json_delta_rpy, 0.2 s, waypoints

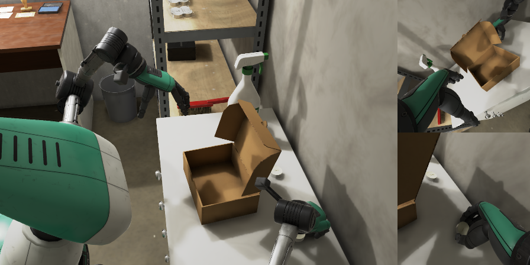R 690 31 19, -6 11 -99, 87 49 0, 32, tips 15 22 124, 21 68 125, 4 70 126, -12 67 122, -28 69 109. L 391 314 205, 0 0 -100, -100 0 0, 96, tips 15 12 123, 21 -106 124, 4 -106 125, -13 -107 122, -28 -104 102. Camera 371 -446 795, 11 74 -66, 99 -15 0

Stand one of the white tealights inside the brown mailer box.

{"right": {"position": {"x": 0.0, "y": 0.0, "z": -0.5}, "grip": 0.15, "thumb": {"thumb_x": 0.0, "thumb_y": 10.0, "thumb_z": -2.0}, "index": {"index_x": 0.0, "index_y": -3.1, "index_z": -0.8}, "middle": {"middle_x": 0.0, "middle_y": -3.5, "middle_z": -0.7}, "ring": {"ring_x": 0.0, "ring_y": -2.9, "ring_z": 0.0}, "little": {"little_x": 0.1, "little_y": -2.1, "little_z": 0.0}}, "left": {"position": {"x": 0.2, "y": -0.1, "z": -0.1}}}
